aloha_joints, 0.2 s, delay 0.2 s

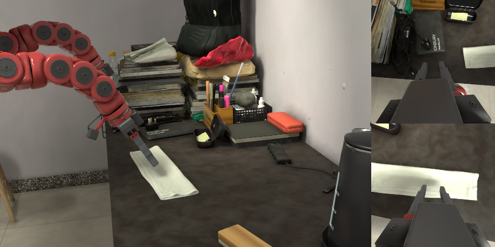R joints -17 -3 11 24 16 -19 13, 515 -142 50, 49 7 -87, 15 -99 0, 35. L joints 6 -7 -11 32 -15 -26 -12, 461 198 124, 49 7 -87, 15 -99 1, 31. Torso joints 868. Camera 415 -1273 474, 16 95 -28, 98 -18 -5
[0.107, -0.123, -0.198, 0.567, -0.266, -0.446, -0.218, 0.39, -0.294, -0.052, 0.199, 0.422, 0.276, -0.338, 0.229, 0.44, 0.868]

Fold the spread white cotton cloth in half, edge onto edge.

[0.209, -0.126, -0.162, 0.572, -0.173, -0.458, -0.274, 0.39, -0.328, -0.047, 0.172, 0.411, 0.217, -0.329, 0.246, 0.44, 0.868]
